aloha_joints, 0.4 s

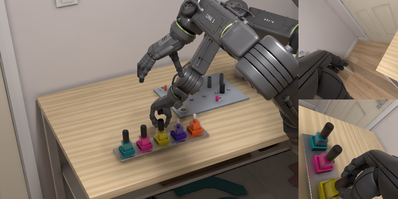R joints 99 23 -117 104 52 -66 101, 540 -41 79, 0 0 -100, 100 -7 0, 14, tips 10 25 104, 20 53 105, 5 51 105, -8 35 48, -18 34 44. L joints 167 45 -132 117 105 -81 78, 433 218 412, 0 0 -100, -93 -38 0, 81, tips 13 10 103, 18 -89 104, 3 -90 105, -11 -90 102, -24 -88 86. Torso joints 685. Base. Camera 34 1256 993, 33 -80 -51, -93 -36 -4
[2.908, 0.779, -2.305, 2.047, 1.830, -1.409, 1.357, 1.00, 0.013, 0.010, 0.103, 0.018, -0.089, 0.104, 0.003, -0.090, 0.105, -0.011, -0.090, 0.102, -0.024, -0.088, 0.086, 1.727, 0.393, -2.044, 1.820, 0.902, -1.154, 1.758, 0.18, 0.010, 0.025, 0.104, 0.020, 0.053, 0.105, 0.005, 0.051, 0.105, -0.008, 0.035, 0.048, -0.018, 0.034, 0.044, 0.685, 0.000, 0.000, 0.000]

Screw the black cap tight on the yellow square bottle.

[2.908, 0.781, -2.306, 2.049, 1.829, -1.407, 1.358, 1.00, 0.013, 0.010, 0.103, 0.018, -0.089, 0.104, 0.003, -0.090, 0.105, -0.011, -0.090, 0.102, -0.024, -0.088, 0.086, 1.783, 0.505, -2.135, 1.800, 1.024, -0.650, 1.076, 0.26, 0.010, 0.022, 0.104, 0.021, 0.057, 0.105, 0.005, 0.056, 0.105, -0.008, 0.034, 0.048, -0.018, 0.033, 0.044, 0.686, 0.000, 0.000, 0.000]
